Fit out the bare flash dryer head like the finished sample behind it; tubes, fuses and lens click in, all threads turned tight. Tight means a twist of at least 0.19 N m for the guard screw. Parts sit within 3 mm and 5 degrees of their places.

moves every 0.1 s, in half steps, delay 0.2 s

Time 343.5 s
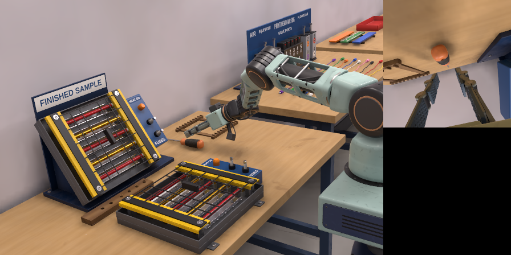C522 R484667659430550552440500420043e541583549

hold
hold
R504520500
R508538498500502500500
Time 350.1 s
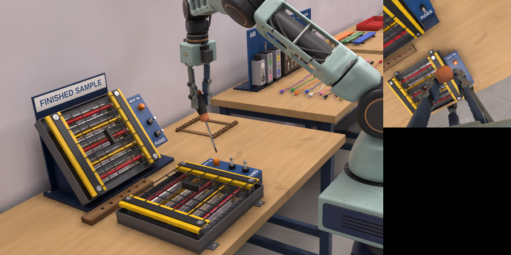C522 R493615591495600505574500567033e526531505

R483498496507464507500
R485498498505464509500e511488498
R486498499505464511500
R486498499505464511500
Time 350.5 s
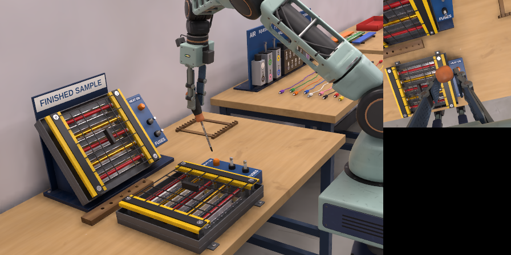C522 R489614590488599508552500585033e529528504

R485498498504464510500
R485498498504464510500
R485500498502464511500
R487500498502464511500
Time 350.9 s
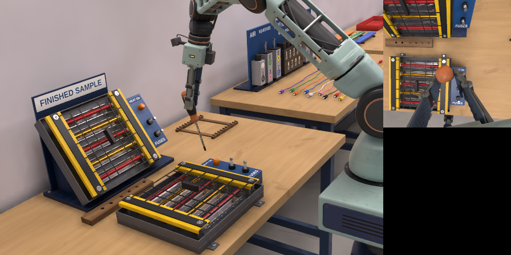C522 R486614589479598506527500596033e533525506

R486498499501464513500
R486500499501464513500
R488502500500464512500
R487502498499464510500e504516530
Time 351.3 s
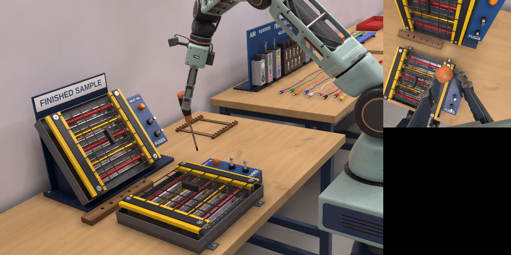C522 R483614589469595500500500600033e537525511

R488504500497464511500e501520532
R487506498497464511500
R489508502497464511500
R489512502496466512500
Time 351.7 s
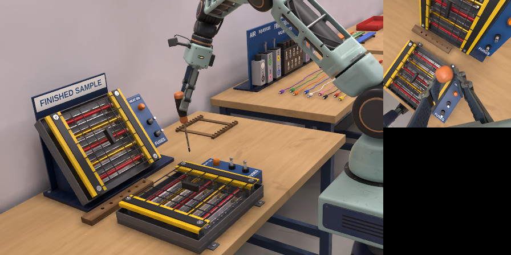C522 R480615589463592489473500596033e538529518

R491520501496476509500
R496524500498486504500
R499516498
R500506500500498500500
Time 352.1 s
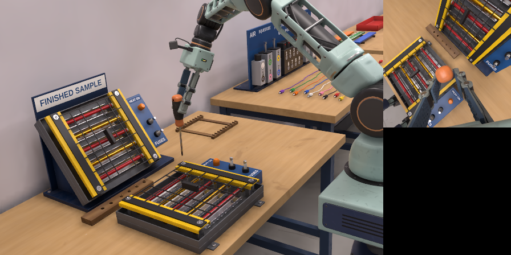C522 R478619589460589479452500588033e538535525

hold
hold
R504510502499500498500
R505520504
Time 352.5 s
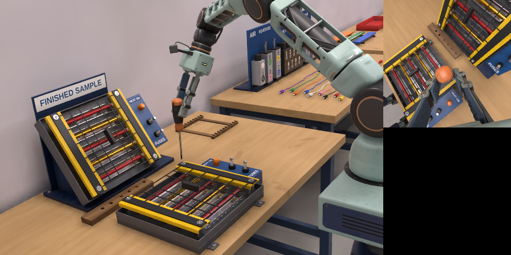C522 R478620589461589478451500587033e538535526

R504522502
R500516500500502500500
R502510499500516500500
R501512497499530498500
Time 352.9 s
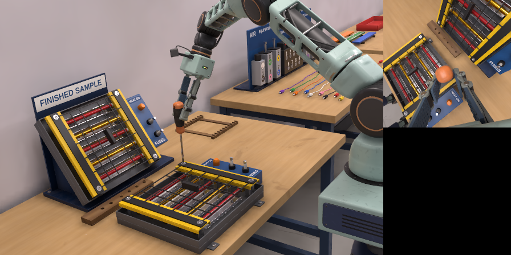C522 R479624590461589477451501587033e538537527

R501512497501538497500
R501512497501540497500
R501512497499540498500e493478462
R501512497499540498500
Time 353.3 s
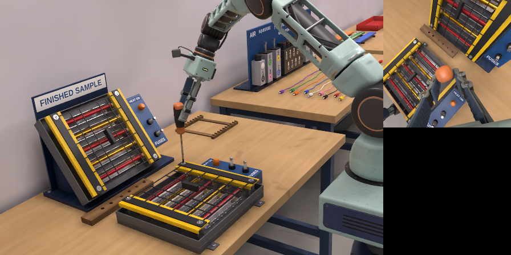C522 R479624589457589487471500596033e538530520

R501512497498540497500
R500512496498540497500
R501512497498540497500
R500514496498542497500
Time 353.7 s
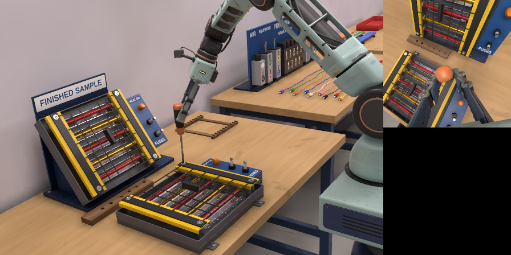C522 R479624588454589499499500600033e538525512

R500514496496542498500
R501514497496538498500
R501514497496526498500
hold
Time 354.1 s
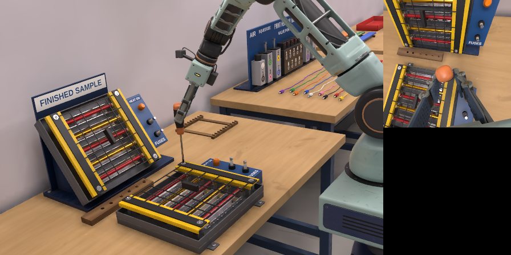C522 R479624588456589512528500596033e537521505

hold
R502496499
R500476496
R488460484499496498500e500490481
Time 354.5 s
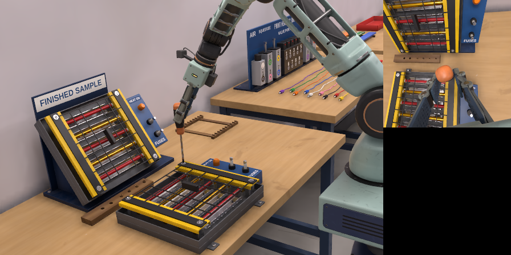C522 R479624588457589515534501594033e537521504

R476446468499488503500e504486479
R467464447498476501500
R453496439500466500500
R447506436500460500500
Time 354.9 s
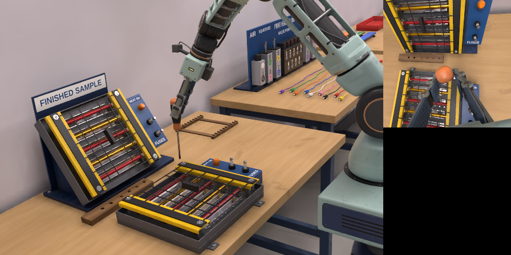C522 R476616583457589512528501596033e537519500

R451502439500460500500
R456502445500462500500
R461504451498462501500
R467502457498462501500
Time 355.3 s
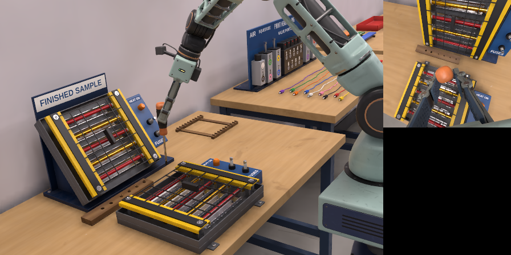C522 R465617569456590499500501600033e536520500

R470500462501462502500e483518510
R471500464501460502500
R472500466500462500500
R473498467498462501500
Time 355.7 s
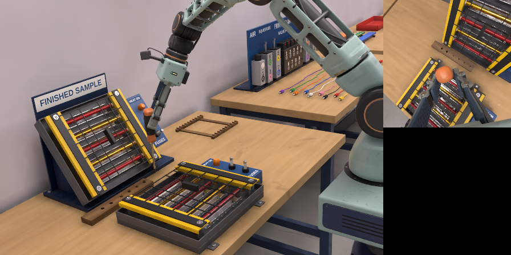C522 R457618560458590486471501596033e533524502

R472498466498462501500
R469498461501462502500
R463500455501462502500
R458500446500462500500
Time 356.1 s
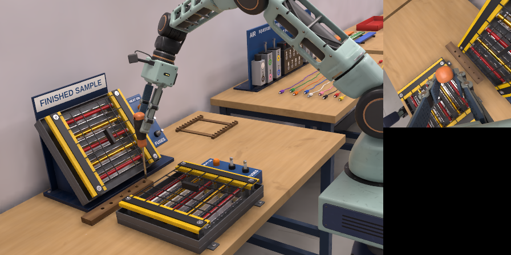C522 R451618553464590474444502583033e529529506

R456502445498466501500
R467510457498474501500
R479514473500484500500
R490510487
